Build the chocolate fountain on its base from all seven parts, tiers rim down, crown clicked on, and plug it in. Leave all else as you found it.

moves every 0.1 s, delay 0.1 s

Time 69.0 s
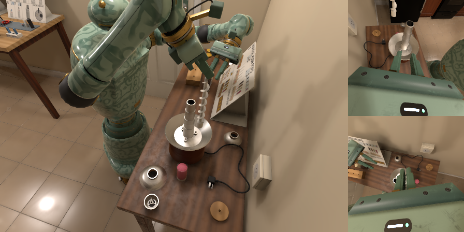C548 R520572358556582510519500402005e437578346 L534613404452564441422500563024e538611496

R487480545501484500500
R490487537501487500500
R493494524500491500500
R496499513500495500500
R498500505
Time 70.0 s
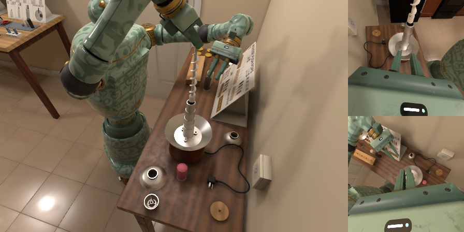C548 R515565377552582524542500409005e438572352 L534613404452564441422500563024e538611496

R499509500
R499512500
R499514501
R499514501
R500516501e502513491
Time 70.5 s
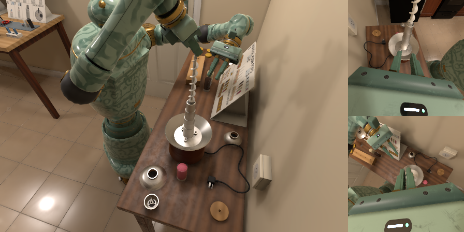C548 R515571378551582525542501409005e438576348 L534613404452564441422500563024e538611496

R499521500e501518488
R499527500
R499532500
R500536501500501501500
R499537501
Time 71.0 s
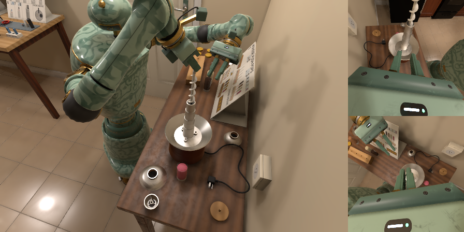C548 R515585377551582525542501409005e437586341 L534613404452564441422500563024e538611496

R499537500
R499537500
R499535500
R499527500500501500500
R499518500
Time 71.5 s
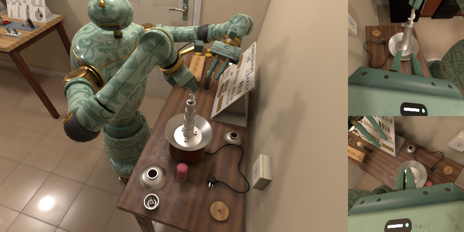C548 R515605378551583524541501409005e435599335 L534613403452564441422500563024e538611496

R499509501
hold
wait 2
R499500500
R499501501
R498502501
